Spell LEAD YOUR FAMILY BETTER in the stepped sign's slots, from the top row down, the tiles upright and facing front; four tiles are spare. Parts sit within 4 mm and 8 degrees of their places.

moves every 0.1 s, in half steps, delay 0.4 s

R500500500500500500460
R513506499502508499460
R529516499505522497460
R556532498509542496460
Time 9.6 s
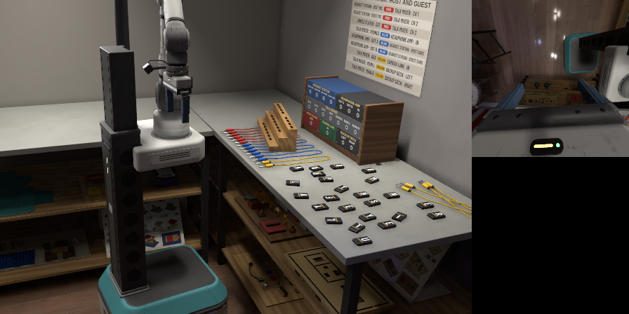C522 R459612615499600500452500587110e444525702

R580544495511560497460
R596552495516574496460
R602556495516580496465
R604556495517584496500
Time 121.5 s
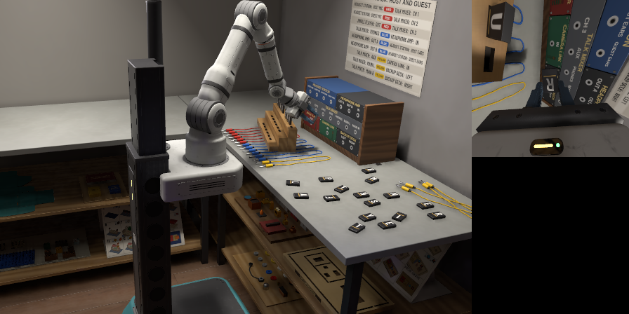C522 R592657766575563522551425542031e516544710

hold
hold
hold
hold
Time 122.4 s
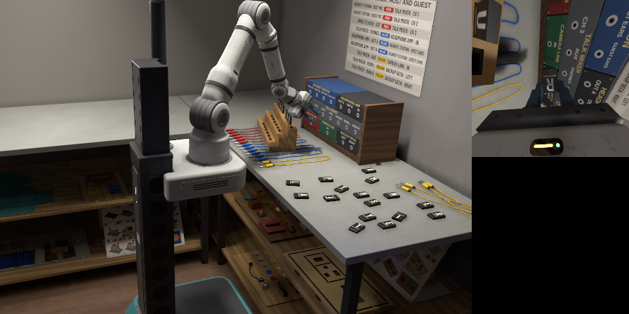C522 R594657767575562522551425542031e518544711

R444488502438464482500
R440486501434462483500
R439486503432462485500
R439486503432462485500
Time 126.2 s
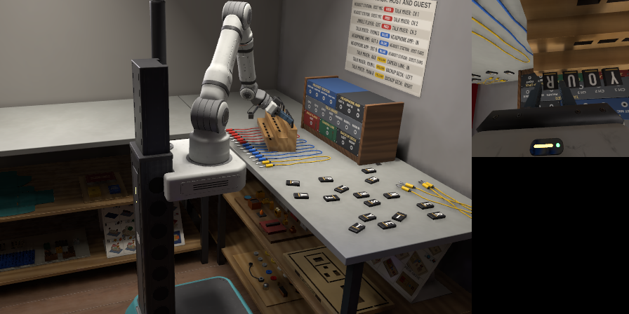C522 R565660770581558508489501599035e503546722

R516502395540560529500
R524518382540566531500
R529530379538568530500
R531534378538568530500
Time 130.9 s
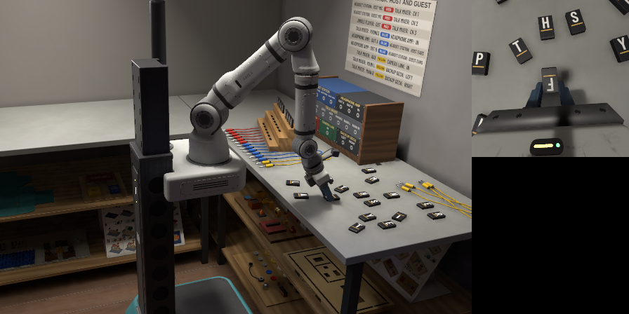C522 R590693649545588514528500404031e549550644

R494466629473440510500
R493466634471438507500
R494466630472442505500
R492466622474448504500
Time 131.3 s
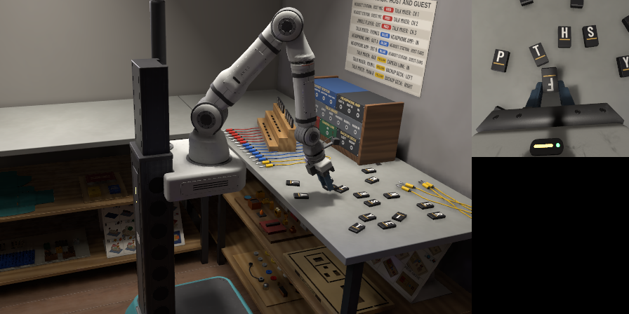C522 R589687659539591513545493411031e543544652

R492466622475450502500
R490464628473450499500
R489462633470448497500
R487460633468448494500
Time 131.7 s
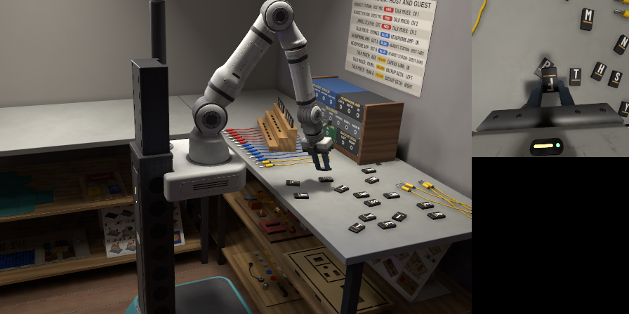C522 R588680684530595508577480439031e536538670

R487458631469448492500
R487456631469450490500
R485456630470450488500
R484454630469452486500
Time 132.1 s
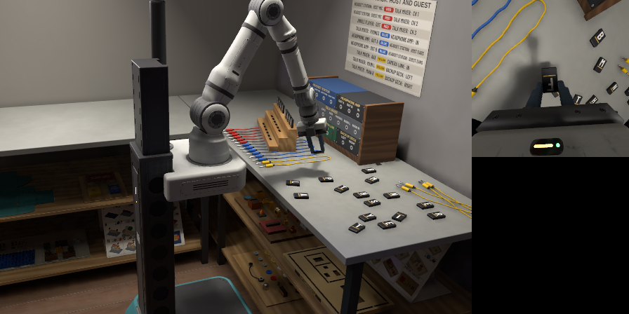C522 R587672709531595499592470474031e527536685

R484454630469452484500
R484452630468452481500
R482452629468454480500
R477452630469456478500
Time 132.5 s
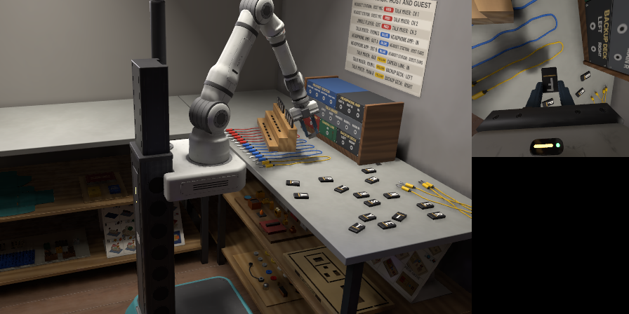C522 R584663735539591491591462514031e520537697

R473456631469456476500
R471458631469456476500
R465462629469458476500
R457466629469460476500
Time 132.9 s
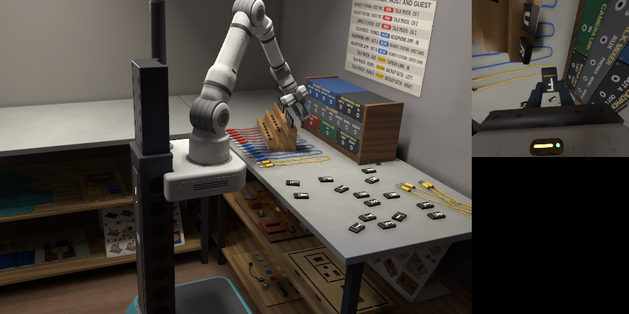C522 R581653761555583486576459551031e514541710

R447474629470462478500
R441484627470462480500
R436496624470462480500
R434508623470460482500
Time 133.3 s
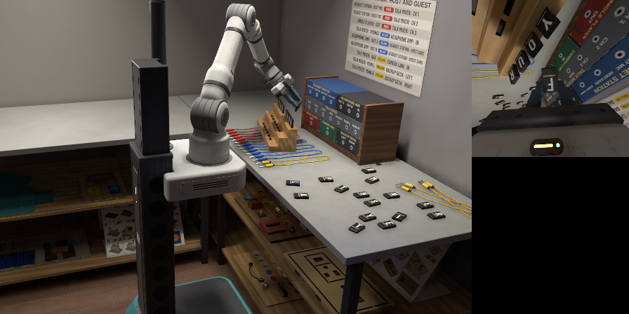C522 R574645788571569488550463578031e507548723

R434524622471460484500
R439540619470460486500
R453562604472464487500
R470578585478470490500
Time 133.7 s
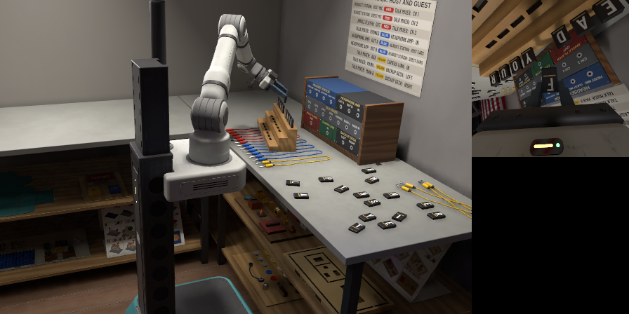C522 R562643813583556495522476595031e499559737

R489578553487480495500
R503568521494492499500
R508546502
R504524499500500500500
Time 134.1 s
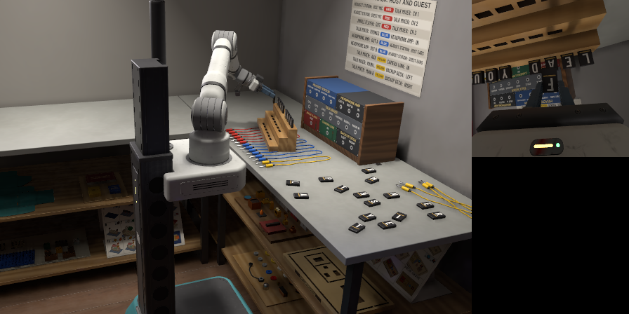C522 R551652835587548505496495600031e492576750

hold
R500500498
hold
hold
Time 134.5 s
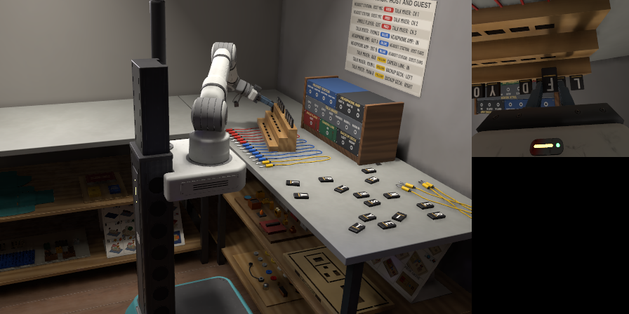C522 R551664840588547508490500600031e491588755

R500500500
R500502500
R502508500
R502514500
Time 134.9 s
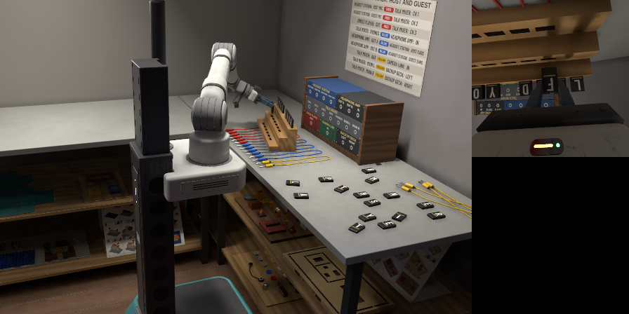C522 R551664840588547509490500600031e491589755

R502520500
R500524500
R500526500
R500524500
R500520500
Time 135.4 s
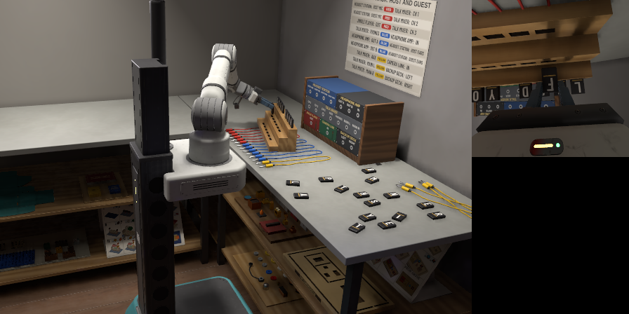C522 R551666840588547509490500600031e491590756

R500516498
R500510500
hold
R500502500
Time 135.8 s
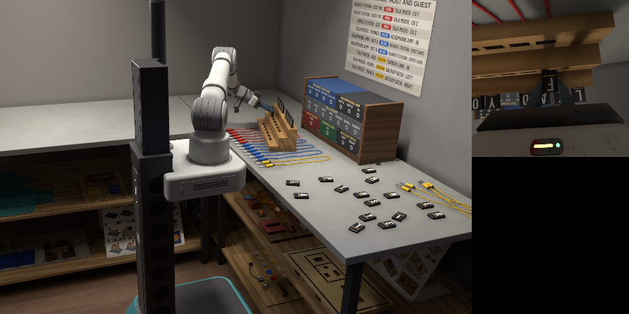C522 R551671840588547509490500600031e491593757

hold
R500502500500500502510
R500502500500500502504
hold
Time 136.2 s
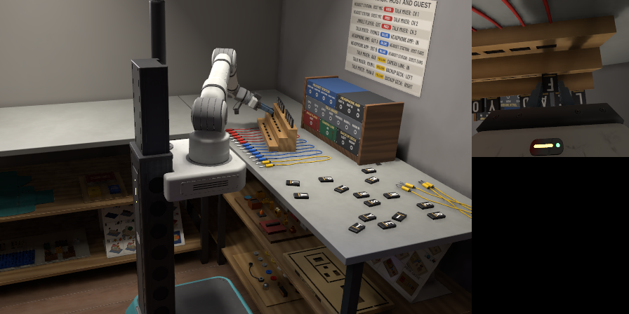C522 R551673840588547509490500600031e491595757

hold
hold
R490486498
R478472497
R473460491500498500500
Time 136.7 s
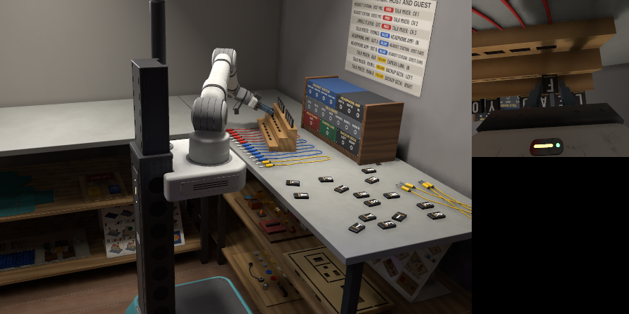C522 R551673840588547508490500600035e492595757

R479458484502494500500
R500450461503492503500
R523442434503492505509
R544438408504490507500
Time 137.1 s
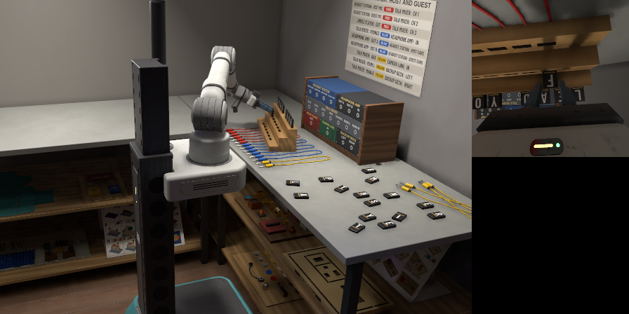C522 R549669840588547509490500600035e490592757

R553442396506488508500
R557452389507486512500
R560464385507486514500
R561480381506488518500
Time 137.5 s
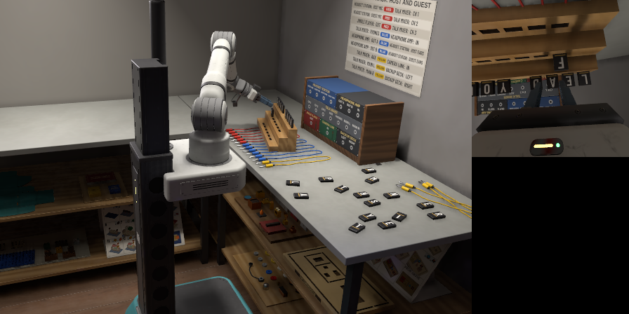C522 R550659830586549514485498599036e491577750

R560492379507490522500
R556502378507492529500
R554510376506492533500
R548520374506494534500
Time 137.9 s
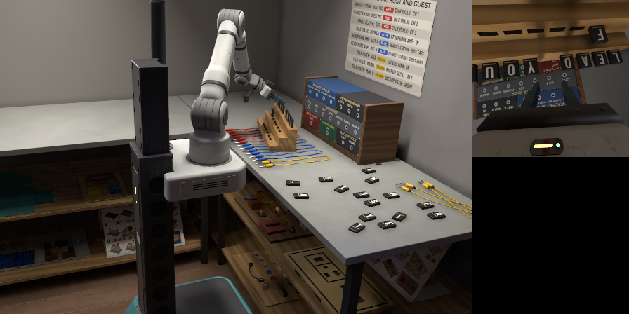C522 R561650808580555526475491596044e498554732

R545528373505498536500
R535532371503500538500
R529534369500500539500
R519536367498498541500
